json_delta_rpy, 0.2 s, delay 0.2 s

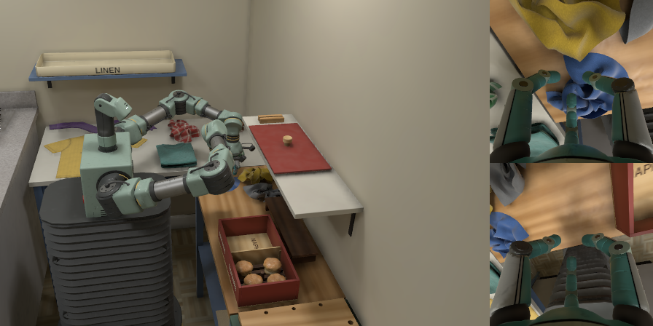R 447 -47 169, 17 6 -98, -73 -66 -17, 39, tips 0 -27 146, 24 14 146, -24 14 146. L 547 262 50, 0 -1 -100, 25 -97 1, 41, tips 0 29 146, 25 -14 146, -25 -14 147. Base. Camera 127 -1621 1156, 22 85 -49, 97 -22 4

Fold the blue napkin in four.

{"right": {"position": {"x": 2.2, "y": 26.9, "z": -11.8}, "rotation": {"roll": 0.6, "pitch": 1.7, "yaw": -6.0}}, "left": {"position": {"x": -0.9, "y": 4.4, "z": 14.1}, "rotation": {"roll": -1.7, "pitch": 0.0, "yaw": 0.0}, "grip": 0.30}}
